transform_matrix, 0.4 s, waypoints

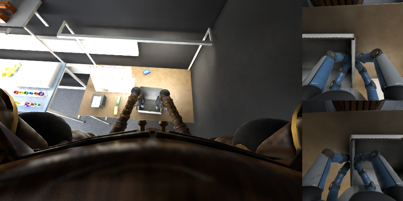R 448 -94 46, 0 0 -100, 76 66 0, 15, tips 0 -21 171, 17 0 170, 3 14 168, -18 -3 170. L 467 131 39, 0 0 -100, -65 76 0, 13, tips 0 19 171, 15 -2 169, 4 -13 169, -14 6 168. Base. Head 2 69. Camera 88 2 1111, 36 1 -93, 3 -100 0
right matrix: -0.655 0.755 0.002 0.448 0.755 0.655 0.000 -0.094 -0.001 0.001 -1.000 0.046; gripper: 0.015; thumb: 0.000 -0.021 0.171; index: 0.017 0.000 0.170; middle: 0.003 0.014 0.168; ring: -0.018 -0.003 0.170
left matrix: -0.760 -0.650 0.003 0.467 -0.650 0.760 0.000 0.131 -0.002 -0.002 -1.000 0.039; gripper: 0.013; thumb: 0.000 0.019 0.171; index: 0.015 -0.002 0.169; middle: 0.004 -0.013 0.169; ring: -0.014 0.006 0.168
base: 0.000 0.000 0.000
head: 0.028 1.199

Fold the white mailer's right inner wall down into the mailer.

right matrix: -0.656 0.755 0.003 0.451 0.755 0.656 0.000 -0.097 -0.002 0.002 -1.000 0.038; gripper: 0.000; thumb: 0.000 -0.015 0.168; index: 0.004 0.000 0.162; middle: 0.000 0.006 0.164; ring: -0.006 0.000 0.163
left matrix: -0.760 -0.650 0.003 0.467 -0.650 0.760 -0.002 0.130 -0.001 -0.004 -1.000 0.038; gripper: 0.000; thumb: -0.001 0.011 0.168; index: -0.001 -0.002 0.160; middle: 0.003 0.001 0.161; ring: -0.002 0.003 0.163
head: 0.026 1.198
